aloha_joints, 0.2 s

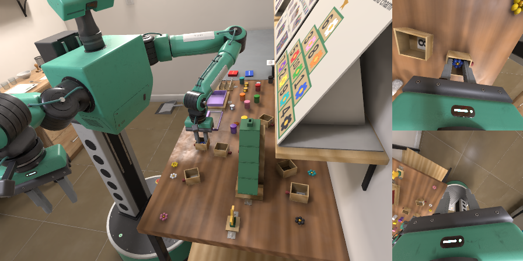R joints 37 116 -23 127 -63 90 -116, 333 -483 317, 0 0 -100, -65 -76 0, 41. L joints 89 30 -113 129 73 -72 21, 374 85 26, 0 0 -100, -99 -15 0, 26. Torso joints 608. Base. Camera 781 -629 697, -41 69 -59, 90 41 -14
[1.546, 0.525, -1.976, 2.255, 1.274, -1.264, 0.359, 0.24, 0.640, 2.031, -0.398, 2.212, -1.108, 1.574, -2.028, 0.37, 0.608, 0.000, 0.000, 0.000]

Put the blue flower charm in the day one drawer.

[1.542, 0.525, -1.979, 2.251, 1.270, -1.262, 0.357, 0.37, 0.639, 2.030, -0.397, 2.211, -1.108, 1.575, -2.028, 0.37, 0.608, 0.000, 0.000, 0.000]
